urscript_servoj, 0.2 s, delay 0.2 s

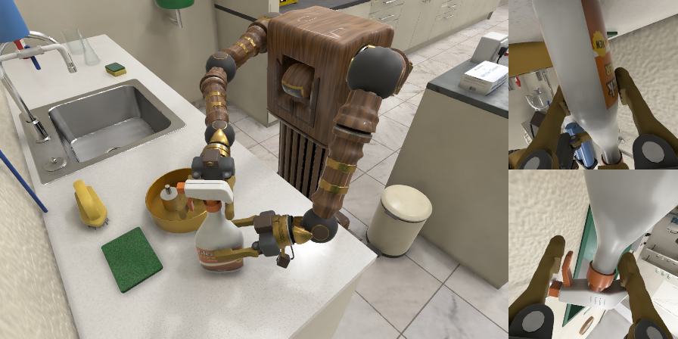R joints 88 -16 82 46 -2 12 -84, 645 280 204, 65 75 -10, -76 65 0, 73. L joints 120 21 -9 89 -74 61 27, 625 289 92, 74 -61 -29, 64 77 0, 55. Torso joints 424. Camera 784 621 636, -44 -59 -68, -79 61 -2
servoj([1.5317, -0.2738, 1.4384, 0.7976, -0.0323, 0.2115, -1.4714]) # right
rq_move(68) # right
servoj([2.1011, 0.3673, -0.1647, 1.5614, -1.2911, 1.0610, 0.4778]) # left
rq_move(114) # left
set_torso([0.424])

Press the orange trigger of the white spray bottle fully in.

servoj([1.5331, -0.2734, 1.4338, 0.7872, -0.0317, 0.2018, -1.4705]) # right
rq_move(27) # right
servoj([2.0999, 0.3688, -0.1626, 1.5619, -1.2878, 1.0629, 0.4706]) # left
rq_move(134) # left
